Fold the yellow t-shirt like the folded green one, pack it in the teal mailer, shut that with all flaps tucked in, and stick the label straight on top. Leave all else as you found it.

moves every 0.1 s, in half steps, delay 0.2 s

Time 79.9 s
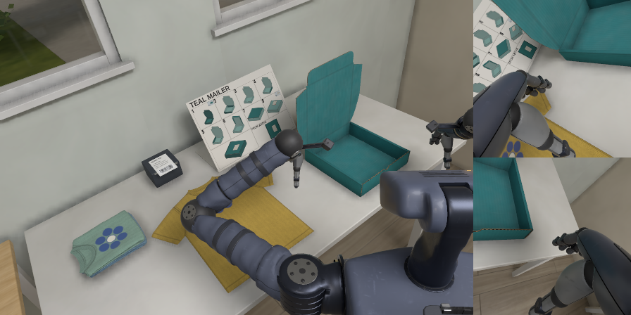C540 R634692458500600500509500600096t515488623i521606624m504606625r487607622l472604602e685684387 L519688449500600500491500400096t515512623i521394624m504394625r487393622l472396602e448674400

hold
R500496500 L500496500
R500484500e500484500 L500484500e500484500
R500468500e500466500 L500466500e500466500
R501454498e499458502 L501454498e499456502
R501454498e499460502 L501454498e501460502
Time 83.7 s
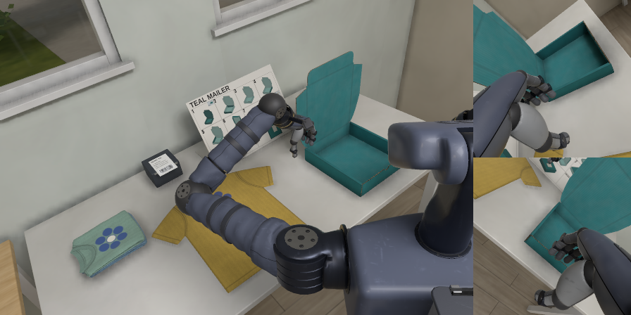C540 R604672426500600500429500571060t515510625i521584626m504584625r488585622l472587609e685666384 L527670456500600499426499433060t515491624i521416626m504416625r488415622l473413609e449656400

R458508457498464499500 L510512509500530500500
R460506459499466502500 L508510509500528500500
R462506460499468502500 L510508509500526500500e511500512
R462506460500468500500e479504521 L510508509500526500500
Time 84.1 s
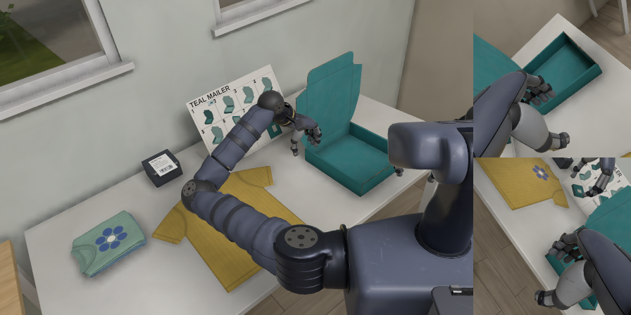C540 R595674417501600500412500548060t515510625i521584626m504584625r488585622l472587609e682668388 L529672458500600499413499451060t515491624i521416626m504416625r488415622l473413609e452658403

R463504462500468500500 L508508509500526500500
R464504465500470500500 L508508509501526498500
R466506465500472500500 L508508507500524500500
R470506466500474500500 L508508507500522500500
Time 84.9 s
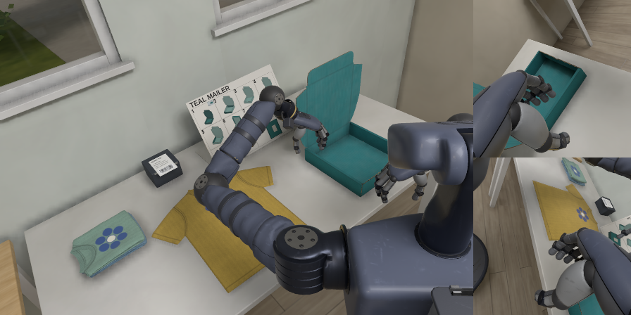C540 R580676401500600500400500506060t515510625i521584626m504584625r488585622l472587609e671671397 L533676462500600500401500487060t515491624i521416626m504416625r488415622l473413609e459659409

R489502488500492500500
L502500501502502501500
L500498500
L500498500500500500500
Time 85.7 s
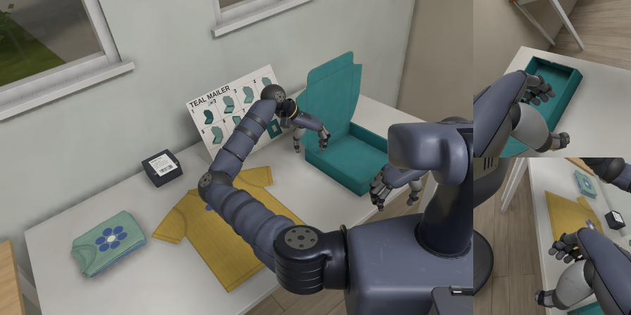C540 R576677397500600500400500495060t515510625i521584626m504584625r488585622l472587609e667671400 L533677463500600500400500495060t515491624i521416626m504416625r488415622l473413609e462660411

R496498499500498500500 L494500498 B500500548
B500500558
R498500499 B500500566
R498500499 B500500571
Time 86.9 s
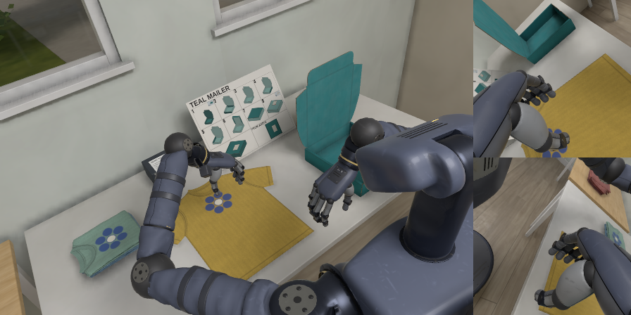C540 R536677393500600500416500445060t515510625i521584626m504584625r488585622l472587609e615671440 L466677428500600500416500445060t515491624i521416626m504416625r488415622l473413609e431660349

B502500506
L503498503 B512500500
B527500499
B541500499
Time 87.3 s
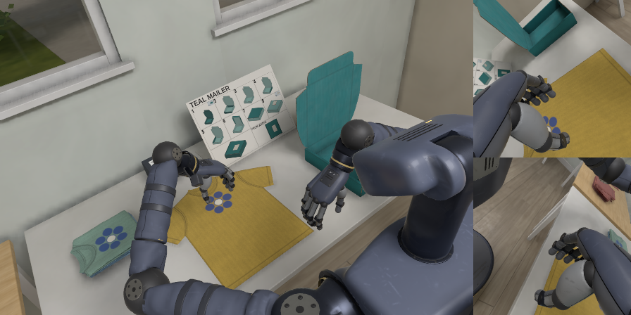C540 R533677392500600500419500441060t515510625i521584626m504584625r488585622l472587609e607671444 L461677423500600500419500441060t515491624i521416626m504416625r488415622l473413609e430660340

B549500499
B551500499
B547500499
B536500499
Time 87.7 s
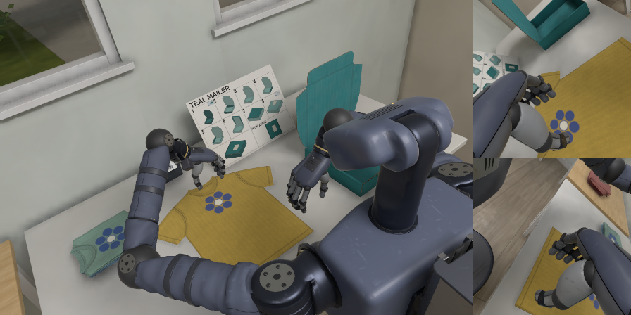C540 R524677409500600500419500441060t515510625i521584626m504584625r488585622l472587609e600671458 L452677441500600500419500441060t515491624i521416626m504416625r488415622l473413609e422660355

B521500499
L504496493
hold
hold
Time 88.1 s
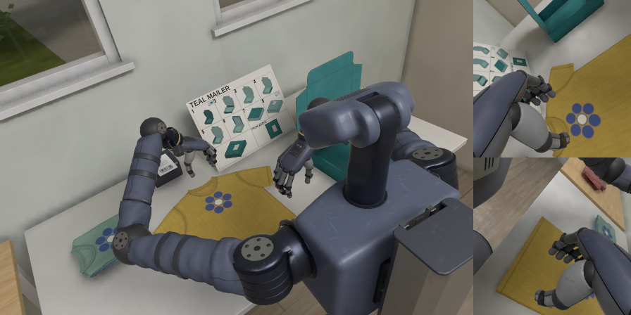C540 R518677422500600500419500441060t515510625i521584626m504584625r488585622l472587609e593672472 L446677453500600499419500442060t515491624i521416626m504416625r488415622l473413609e415660370

hold
hold
hold
hold
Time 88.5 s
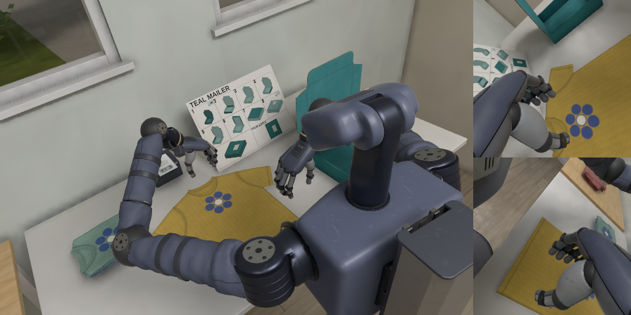C540 R518677421500600500419500441060t515510625i521584626m504584625r488585622l472587609e593672472 L447677452500600500419500442060t515491624i521416626m504416625r488415622l473413609e415660370

hold
hold
hold
R495510494 L507510519
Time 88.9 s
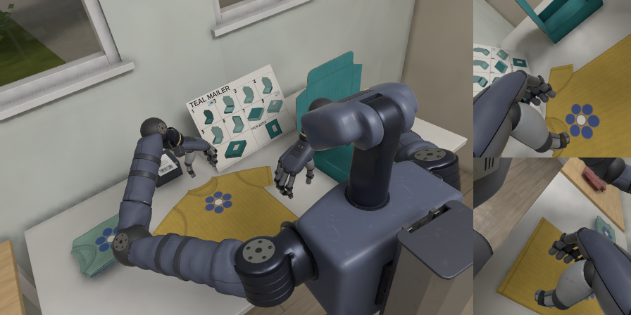C540 R518677421500600500419500441060t515510625i521584626m504584625r488585622l472587609e593672472 L447677452500600500419500442060t515491624i521416626m504416625r488415622l473413609e415660370

R491520489 L514520539
R487530488 L519532556
R485540487500502500500 L521540564
R484550485 L522550569500502500500
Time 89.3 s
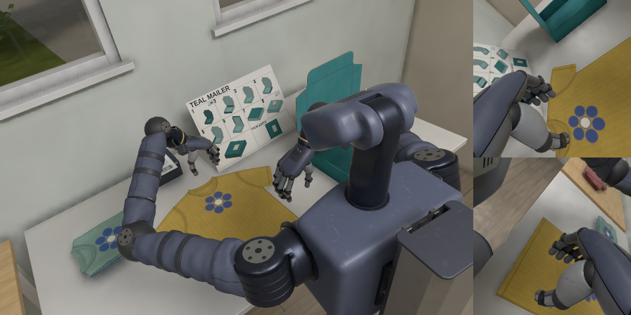C540 R517680419500600500419500441060t515510625i521584626m504584625r488585622l472587609e592673472 L449680458500600500419500442060t515491624i521416626m504416625r488415622l473413609e416661373

R482558482 L521558571
R484566483 L520568568
R487572486500502500500 L519572564
R489574488 L515574554502502501500
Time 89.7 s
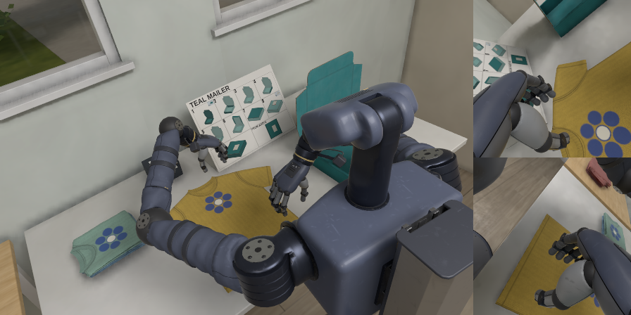C540 R513692416500600500418500442060t515510625i521584626m504584625r488585622l472587609e590679469 L453692473500600499418500442060t515491624i521416626m504416625r488415622l473413609e424664386

R491572489 L511574547
R494570492 L508572538
R495568494 L506568529e529516523
R497558497 L505558520
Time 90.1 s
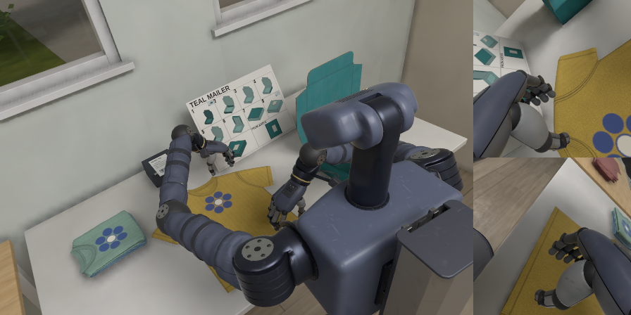C540 R511706413501600500418500443060t515510625i521584626m504584625r488585622l472587609e592689465 L456706484500600499418500443060t515491624i521416626m504416625r488415622l473413609e433669396

R499546498 L502546513
R501526498 L500526506
hold
hold
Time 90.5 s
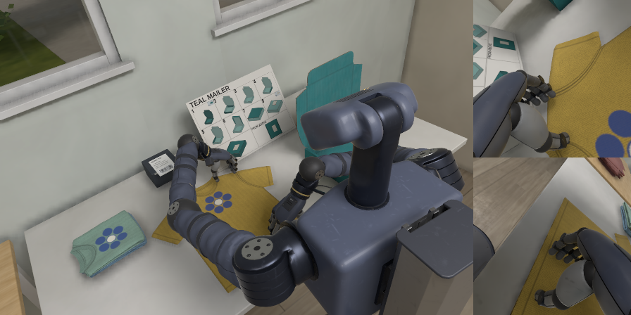C540 R510720412501600500418500443060t515510625i521584626m504584625r488585622l472587609e596695461 L457720489500600500418500443060t515491624i521416626m504416625r488415622l473413609e439673400

hold
R500500500
R500502500 L500502500
R500506500 L500506500
R500506500 L500506500
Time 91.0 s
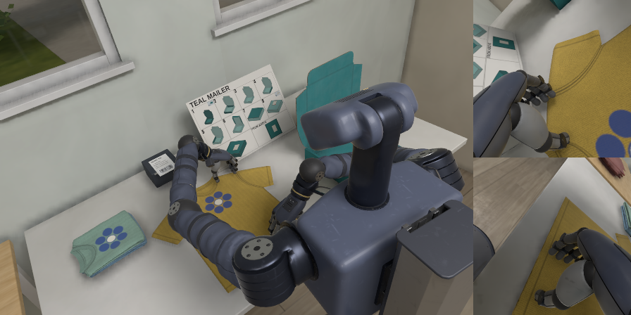C540 R510720412500600500418500443060t515510625i521584626m504584625r488585622l472587609e597695461 L457720489500600500418500443060t515491624i521416626m504416625r488415622l473413609e439673400

R500506500 L500506500
R500506500 L501506498
R500508500 L501506498
R500508500 L500506500
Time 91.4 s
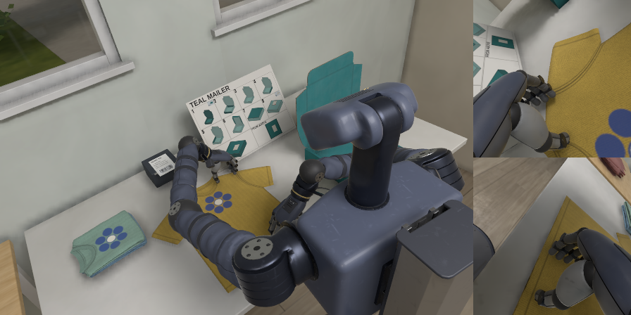C540 R510721412500600500418500443060t515510625i521584626m504584625r488585622l472587609e597696460 L457721489500600500418500443060t515491624i521416626m504416625r488415622l473413609e440674400

R501506498 L500508500
R501506498 L500508500
R501506498 L500506500
R500506500 L500504500
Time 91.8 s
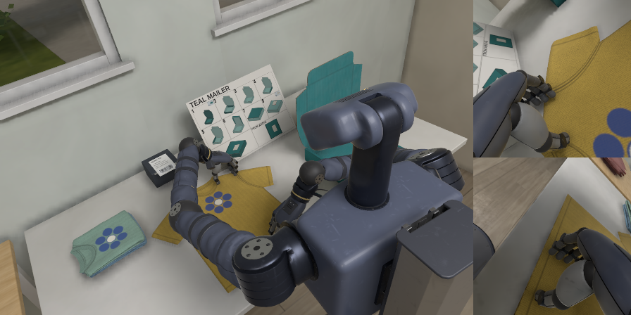C540 R510723413500600500418500443060t515510625i521584626m504584625r488585622l472587609e598697460 L457723489500600500418500443060t515491624i521416626m504416625r488415622l473413609e440674400

R500506500 L500506500
R500508500 L500510500
R500500500500500500500i500501500m500501500 L500500500
Li500499500
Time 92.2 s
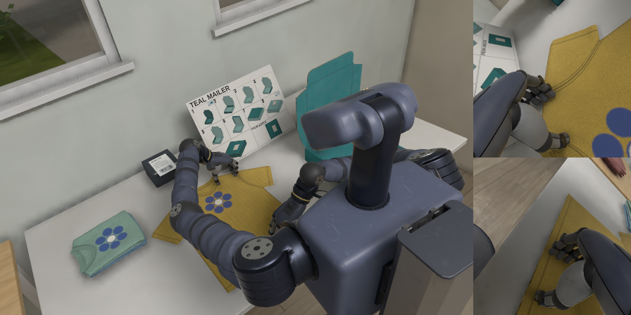C540 R510724412500600500418500443060t515509625i521584626m504584625r488585622l472587609e598697459 L457724489500600500418500443060t515491624i521416626m504416625r488415622l473413609e440675400

hold
hold
hold
hold
hold
